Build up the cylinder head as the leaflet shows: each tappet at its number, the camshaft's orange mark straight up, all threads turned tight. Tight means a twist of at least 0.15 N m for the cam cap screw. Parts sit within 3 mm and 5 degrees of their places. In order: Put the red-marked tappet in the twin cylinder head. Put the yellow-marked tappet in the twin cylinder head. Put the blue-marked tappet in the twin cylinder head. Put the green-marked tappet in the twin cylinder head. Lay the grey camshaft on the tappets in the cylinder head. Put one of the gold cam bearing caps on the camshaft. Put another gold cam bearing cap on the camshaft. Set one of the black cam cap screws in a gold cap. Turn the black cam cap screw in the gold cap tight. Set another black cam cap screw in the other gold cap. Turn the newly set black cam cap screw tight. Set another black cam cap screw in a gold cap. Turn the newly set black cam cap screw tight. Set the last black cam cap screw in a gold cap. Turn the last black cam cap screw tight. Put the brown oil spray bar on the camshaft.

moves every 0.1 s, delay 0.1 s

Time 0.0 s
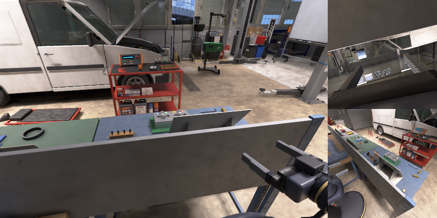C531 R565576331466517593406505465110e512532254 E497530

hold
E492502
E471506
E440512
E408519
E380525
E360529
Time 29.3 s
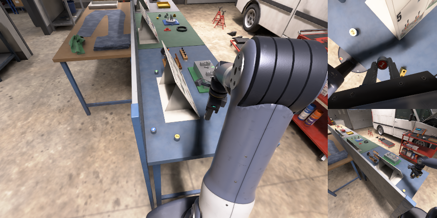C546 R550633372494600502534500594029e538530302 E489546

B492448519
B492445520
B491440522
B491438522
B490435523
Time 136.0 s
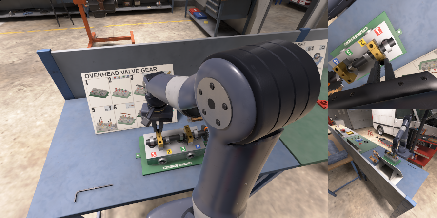C546 R495631351501600499402501520013e523526288 E489546

R501500500500560500500
R501500500500561500500
R500500500500561500500
R500500500500560500500
R500500500500560500500
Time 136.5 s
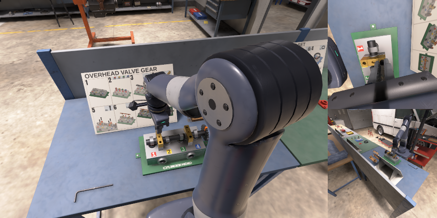C546 R496631351501600500485500599012e523526287 E489546

R500500500500561500500
R500500500500561500500
R500500501500560500500
R501500501500561500500
R501500501500559500500
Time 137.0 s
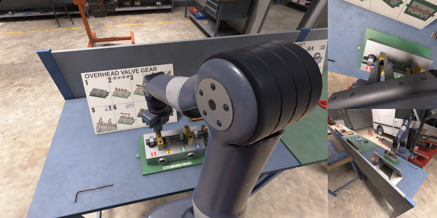C546 R495631351501600500583499556012e523526288 E489546

R501500501500561500500
R501500501501561500500
R501500501501560500500
R501500501500561500500
R501500501500561500500
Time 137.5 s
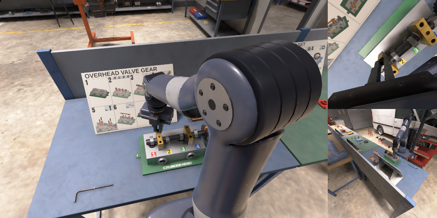C546 R495631351501600500591499459012e523526287 E489546

R501500501500560500500
R501500501500559500500
R502500501500560500500
R502500500500561500500
R502500500500552499510
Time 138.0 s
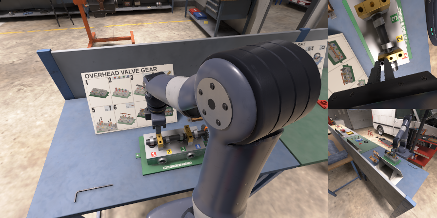C546 R495631351501600500502500400012e523526288 E489546

R502500500500510499507
R501500500500465500500
R501500500500444500500
R501500500500440500500
R501499499500439500500
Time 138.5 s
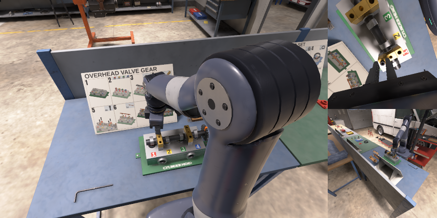C546 R496631351501600500506500400019e523526288 E489546

R501499499500439500500
R500500500500441500500
R500500500500439500500
R501500500500440500500
R501499499500440500500
